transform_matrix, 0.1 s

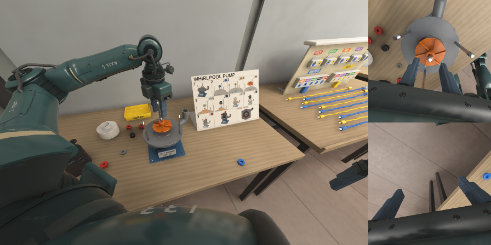R 383 -279 205, 0 0 -100, 0 100 0, 110. L 395 306 228, -1 1 -100, -26 -96 0, 41. Base. Head 29 41. Camera 103 40 507, 66 36 -66, 48 -88 0
right matrix: -1.000 0.000 0.000 0.383 0.000 1.000 0.000 -0.279 0.000 0.000 -1.000 0.205; gripper: 0.110
left matrix: 0.965 -0.263 -0.005 0.395 -0.263 -0.965 0.006 0.306 -0.007 -0.004 -1.000 0.228; gripper: 0.041
base: 0.000 0.000 0.000
head: 0.498 0.720

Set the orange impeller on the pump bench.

left matrix: 0.964 -0.265 -0.002 0.395 -0.265 -0.964 0.005 0.306 -0.003 -0.004 -1.000 0.227
